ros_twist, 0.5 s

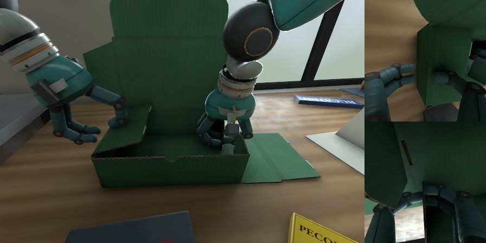R 500 -137 12, 25 -1 -97, 24 97 5, 0, tips 0 -11 128, 12 4 129, -12 4 129. L 486 98 68, 13 -40 -91, -9 -92 39, 31, tips 0 22 124, 12 -25 131, -12 -26 131. Base. Head -7 29. Camera 196 -11 246, 86 -11 -49, -13 -99 0

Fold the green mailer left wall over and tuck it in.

right_twist: {linear: {x: 0.000, y: 0.000, z: 0.000}, angular: {x: 0.00, y: 0.00, z: 0.00}}
right_gripper: {position: 0.000}
right_thumb: {thumb_x: 0.000, thumb_y: 0.000, thumb_z: 0.000}
right_index: {index_x: 0.000, index_y: 0.000, index_z: 0.000}
right_middle: {middle_x: 0.000, middle_y: 0.000, middle_z: 0.000}
left_twist: {linear: {x: 0.000, y: -0.023, z: -0.010}, angular: {x: -0.26, y: 0.03, z: 0.00}}
left_gripper: {position: 0.042}
left_thumb: {thumb_x: 0.000, thumb_y: 0.011, thumb_z: 0.007}
left_index: {index_x: 0.000, index_y: 0.000, index_z: 0.000}
left_middle: {middle_x: 0.000, middle_y: 0.000, middle_z: 0.000}
cmd_vel: {linear: {x: 0.000, y: 0.000}, angular: {z: 0.000}}
head: {pan: 0.00, tilt: 0.00}
